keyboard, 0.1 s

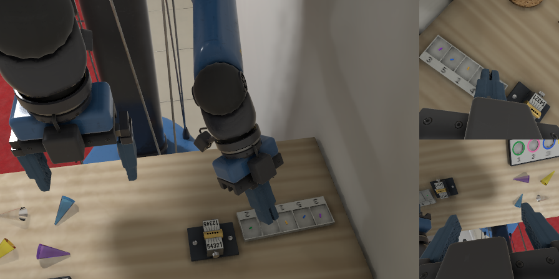R -148 410 291, 0 100 0, -99 0 -15, 94. L 94 590 335, 35 83 -43, -78 1 -63, 2. Camera 1445, 0 77 64, 100 0 0

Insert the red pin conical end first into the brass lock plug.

L> a9 r3 s6 i5 e4 j4 z2
